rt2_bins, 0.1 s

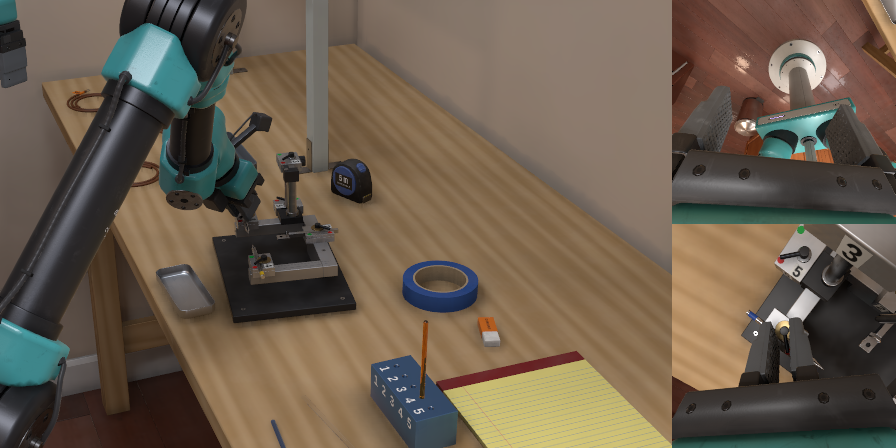R 656 -350 955, 53 -24 -82, -41 -91 0, 14. L 530 -26 1201, 0 0 -100, -46 -89 0, 94. Camera -863 -705 1712, 88 12 -45, 14 -99 0

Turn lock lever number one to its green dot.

0 128 128 128 128 128 128 255 128 128 128 128 128 128 0
